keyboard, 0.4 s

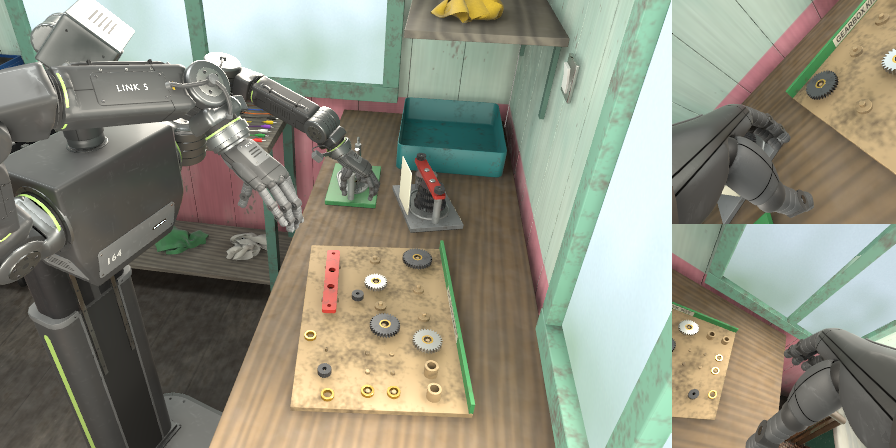R -100 466 700, 0 100 0, 89 0 -46, 81, tips 13 -10 103, 18 89 104, 3 90 105, -11 90 102, -24 88 86. L 59 751 1206, 0 100 0, -97 0 23, 56, tips 12 -5 105, 20 -73 106, 5 -73 105, -8 -33 56, -18 -33 50. Base. Camera 883, 0 57 82, 100 0 0

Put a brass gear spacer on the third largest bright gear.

L> f12 s92 e2 x1
